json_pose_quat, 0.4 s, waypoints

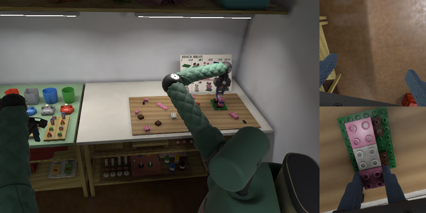R 68 -1069 92, 0 0 -100, 96 28 0, 31. L 865 -51 326, 0 0 -100, 0 100 0, 110. Base. Camera 268 564 1071, 12 -81 -58, -98 -18 6
{"right": {"position": [0.068, -1.069, 0.092], "rotation": [0.001, 0.601, 0.799, 0.000], "gripper": 0.031}, "left": {"position": [0.865, -0.051, 0.326], "rotation": [0.001, 0.000, -1.000, -0.001], "gripper": 0.110}, "base": [0.000, 0.000, 0.000]}

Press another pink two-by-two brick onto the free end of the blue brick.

{"right": {"position": [0.069, -1.069, 0.084], "rotation": [0.000, 0.601, 0.799, 0.001], "gripper": 0.000}}
